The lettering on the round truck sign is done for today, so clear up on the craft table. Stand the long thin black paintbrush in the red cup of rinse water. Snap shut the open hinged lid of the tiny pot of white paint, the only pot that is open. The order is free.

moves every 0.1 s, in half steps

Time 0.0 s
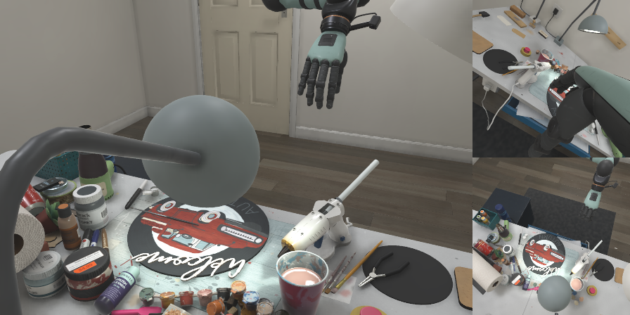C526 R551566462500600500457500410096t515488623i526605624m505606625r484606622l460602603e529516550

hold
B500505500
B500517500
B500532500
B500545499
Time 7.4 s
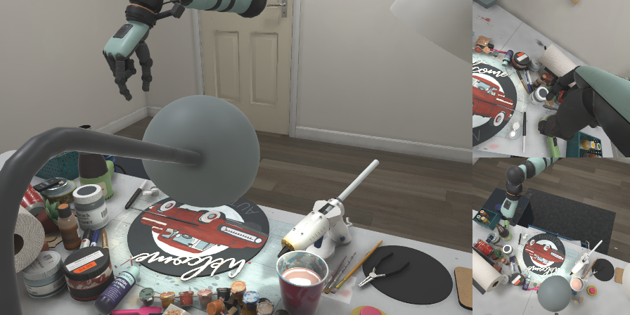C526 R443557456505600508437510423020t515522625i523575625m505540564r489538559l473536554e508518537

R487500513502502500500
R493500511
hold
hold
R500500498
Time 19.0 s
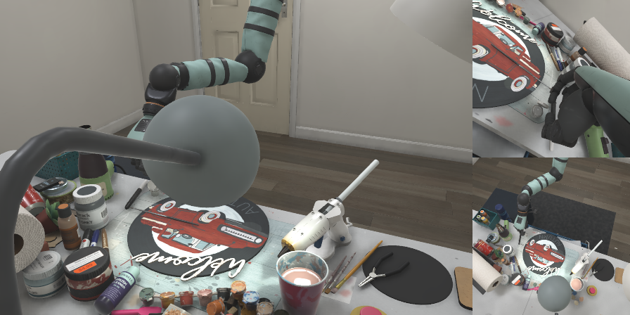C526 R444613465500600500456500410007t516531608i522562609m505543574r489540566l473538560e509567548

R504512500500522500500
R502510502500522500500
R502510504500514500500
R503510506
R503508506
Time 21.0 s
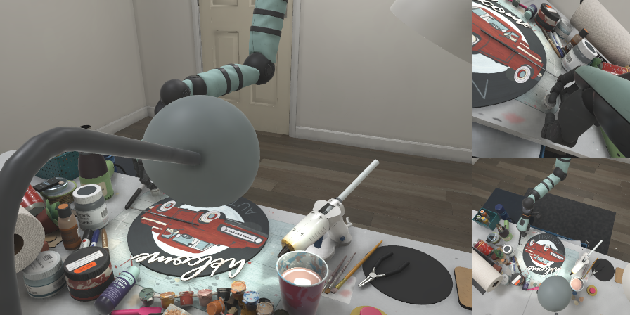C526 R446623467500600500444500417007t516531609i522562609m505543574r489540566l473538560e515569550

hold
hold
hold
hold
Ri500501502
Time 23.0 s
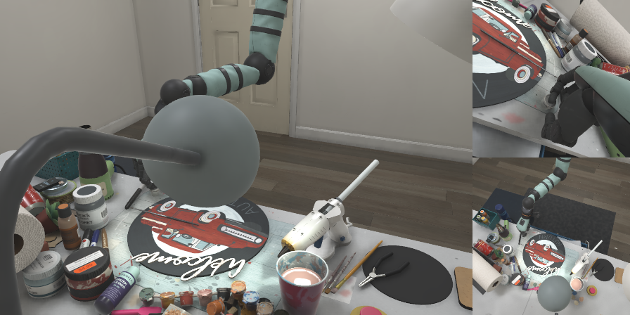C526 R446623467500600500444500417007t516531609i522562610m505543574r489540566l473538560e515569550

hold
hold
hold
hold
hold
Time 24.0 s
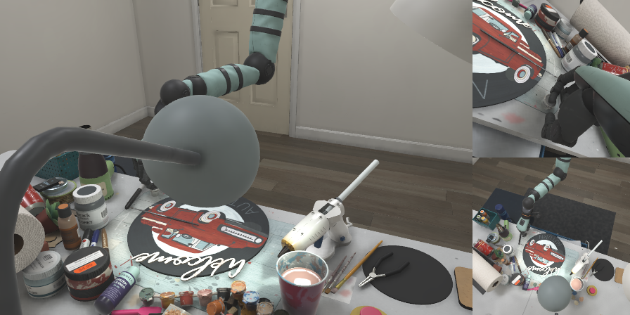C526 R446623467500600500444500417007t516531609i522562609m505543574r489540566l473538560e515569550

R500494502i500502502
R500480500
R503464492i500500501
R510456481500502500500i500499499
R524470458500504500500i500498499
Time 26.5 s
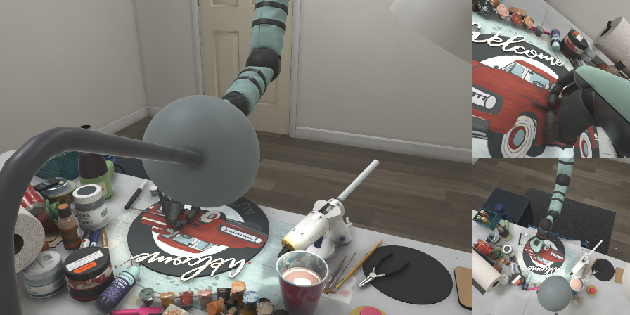C526 R467626429500600500434500424002t516534609i522557610m505543574r489540566l473538560e517562525

Rt500503500i500494500
Rt500503500i500494500
Rt500503499i500496499
Rt500504499
Rt500504500
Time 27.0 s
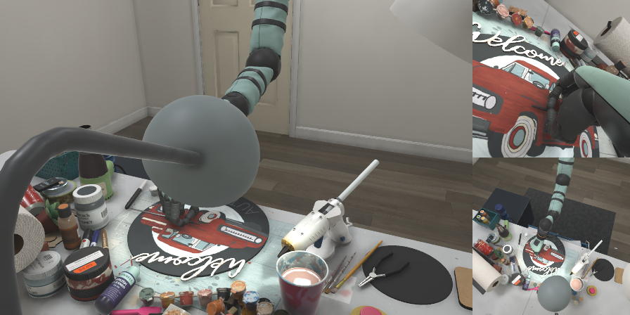C526 R467626429500600500434500424000t516538608i521550610m505543574r489540566l473538560e517562525

Rt500504500
Rt500500499i500498499
Rt501502497i500495497m500500498r500500498l500500498
Rm500500497r500500497
Rt501504498m500500497l500500497
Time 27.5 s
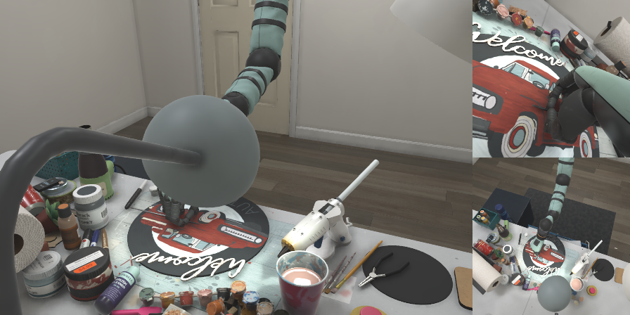C526 R467626429500600500434500424000t515538608i521550609m505544572r489540565l473538558e517562525

R500492500m500500497r500500497
R500484500m500500497r500500497l500500498
R500482500m500500497l500500498
R500482500m500500497r500500497l500500498
R500472500
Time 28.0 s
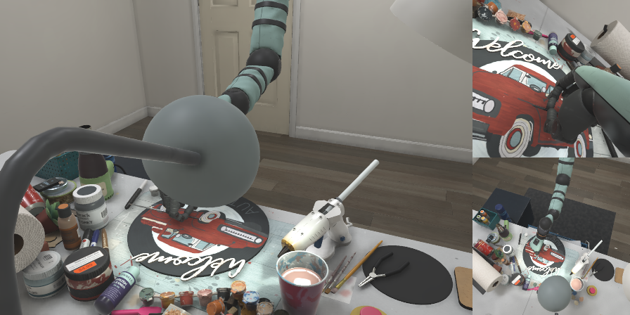C526 R467622429500600499434500425000t515538608i521550609m505544568r489540560l473538555e517562526

R500460500m500500497r500501498l500501498
R500452500
R500452500
R500470500m500501499r500501499l500501499
hold
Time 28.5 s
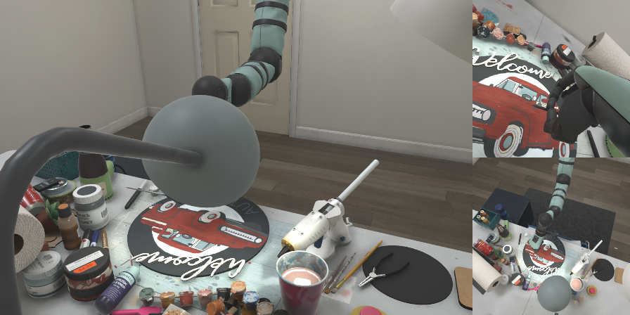C526 R467611429500600499434500424000t515538608i521550609m505544565r488541558l473539553e518562525

R500500500
hold
hold
hold
R498500500
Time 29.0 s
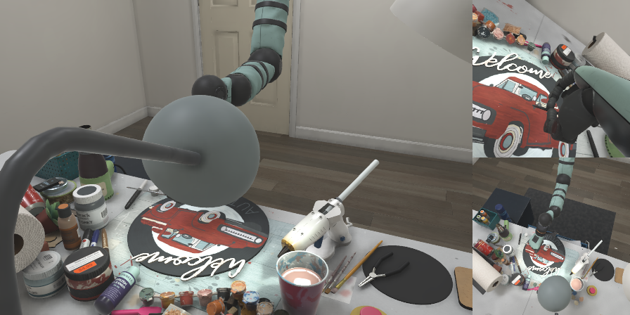C526 R468611429500600500434500424000t515538608i521550609m505545564r488542558l472540552e518562525

hold
R498500500
hold
hold
R509492491498502498500
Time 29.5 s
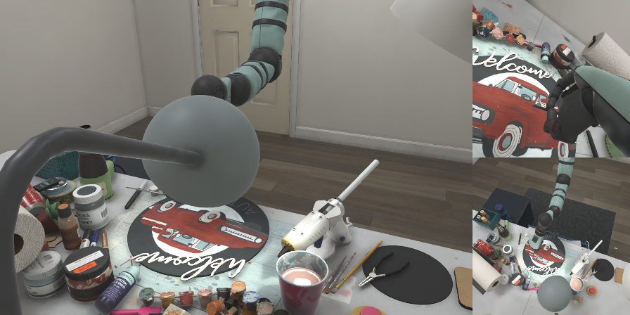C526 R467611429500600500434500424000t515538608i521550609m505545564r488542558l472540552e518562525

R520482482495504494500
R535470469491506489500
R548460458486506483500
R558452449486508479500
R559450446484510479500
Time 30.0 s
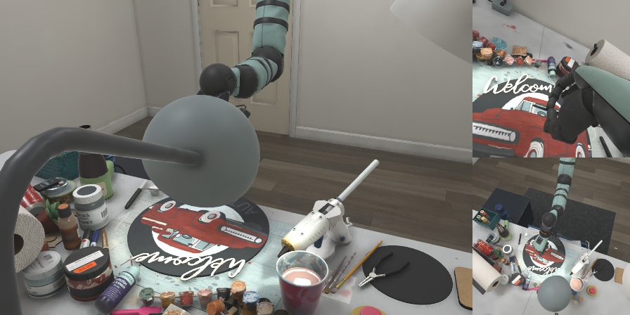C526 R478602419512599490430501428000t515538608i521550609m505545564r488542558l472540552e519560521

R561448444482508480500
R561450446484508477500
R561448444484510477500
R563448444484510479500
R564452448484508479500
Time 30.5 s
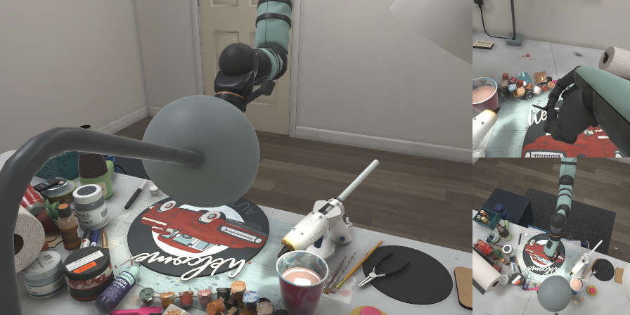C526 R496587403530591473424505435000t515538608i521550609m505545564r488542558l472540552e521557515

R563454446482508478500
R565458446482510476500
R567458444480510476500
R567460446480510476500
R567462446482510476500
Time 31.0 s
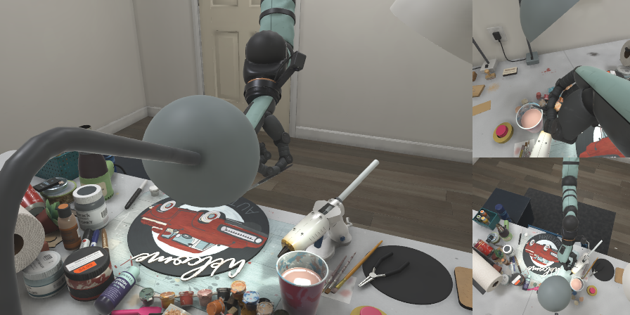C526 R516575387545576454420511441000t515538608i521550609m505545564r488542558l472540552e525553509

R567464444482510478500
R563464442480510478500
R549474439482510478500
R532484433484510477500
R518494428484510481500
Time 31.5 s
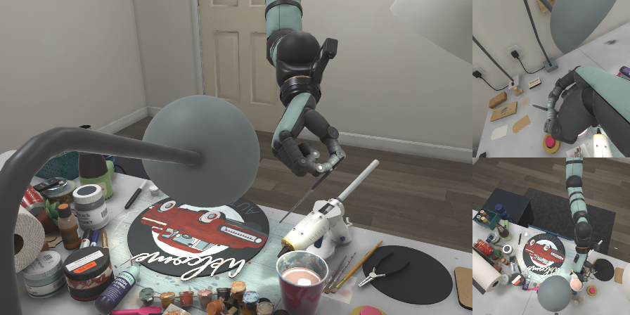C526 R531566369555556438418520446000t515538608i521550609m505545564r488542558l472540552e529546499

R504502433487508485500
R498506450489506489500
R495504468493504493500
R497504486498502496500
hold
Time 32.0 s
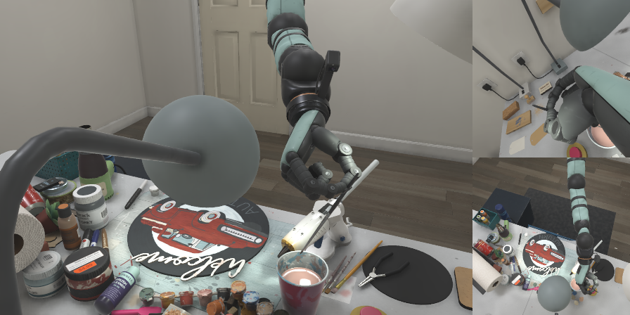C526 R532566357557545431418524448000t515538608i521550609m505545564r488542558l472540552e529536490

R498500500
hold
hold
R500508500e500510500
R500524500e500524500
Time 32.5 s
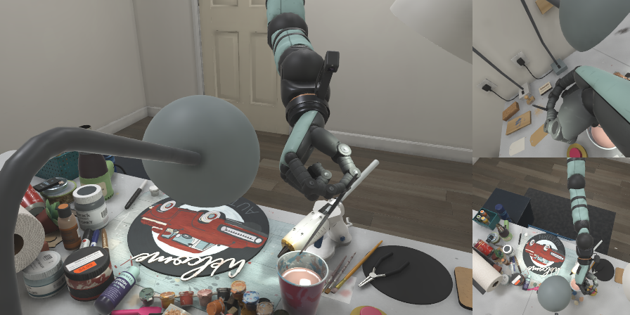C526 R532567357557545431418523448000t515538608i521550609m505545564r488542558l472540552e529537490

R500538500e500536500
R500548500e500542500
R500552500e500542500
R500548500e500540500
R500540500e500540500
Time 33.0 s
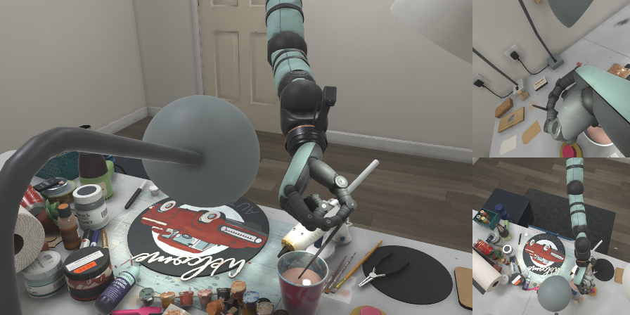C526 R532580357557545431418523448000t515538608i521550609m505545564r488542558l472540552e529547490

R500538500e500540500
R500540500e500540500
R500540500e500540500
R500534500e500540500
R500524500e500540502
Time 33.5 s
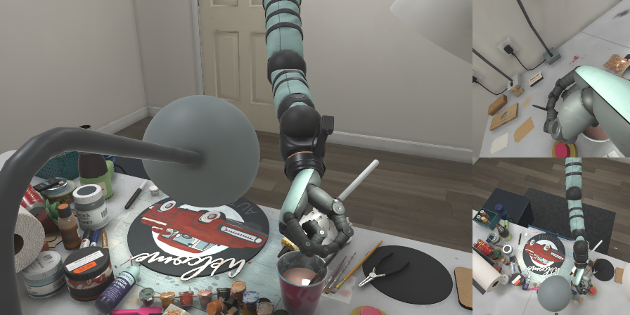C526 R532591357557545431418523448000t515538608i521550609m505545564r488542558l472540552e529559490

hold
hold
hold
hold
hold
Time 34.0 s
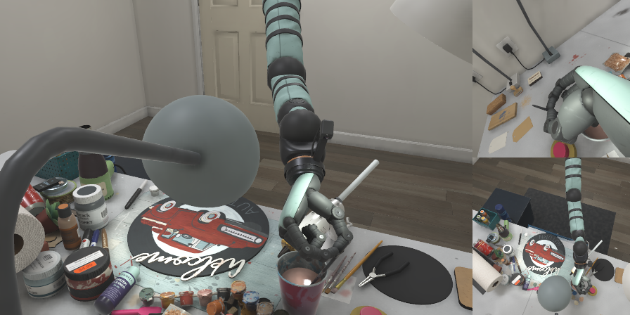C526 R532592357557545431418523448000t515538608i521550609m505545564r488542558l472540552e529561490

Rt501503499i500498499
Rt500501500i500499500
Rt500499500i500501500
hold
Rt500496500i501506500m500499503r500499503l500499502
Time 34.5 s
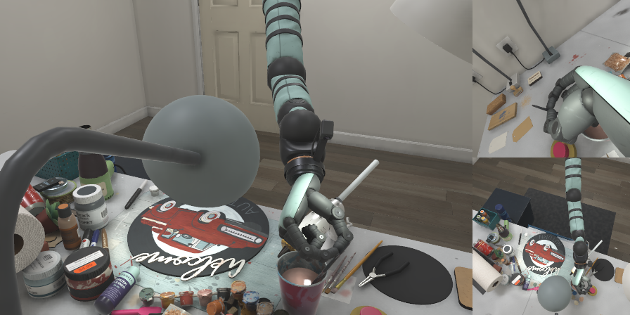C526 R532592357557545431418523448000t515538608i521551610m505545564r488542558l472540552e529561490

Rt500493500i501509500m500500506r500499505l500499504
Rt500490500i501511500m500500506r500499506l500498505
Rt500489500i501511500m500500506r500499505l500499504
Rt500493500m500499504l500499503
Rt500497500r500500502l500500502
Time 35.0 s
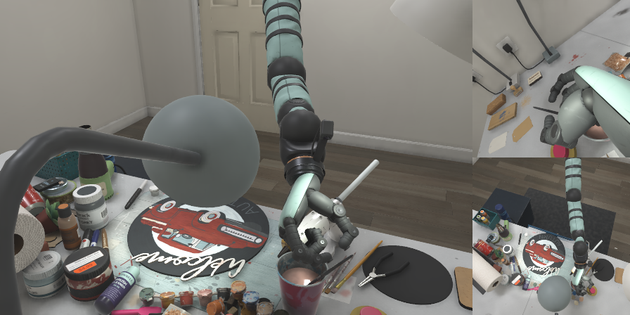C526 R532592357557545431418523448014t515526608i523565609m505544573r489540565l473538558e529561490

Rt500501500m500500502
hold
hold
hold
hold
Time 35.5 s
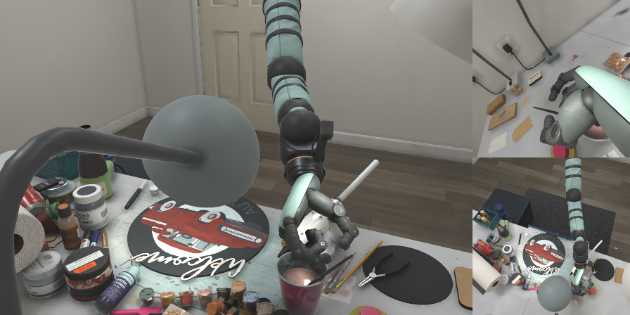C526 R532592357557545431418523448014t515526608i523566610m505544574r489540566l473538559e529561490

R496496504
R491490513
R482484522
R476478528
R467470539
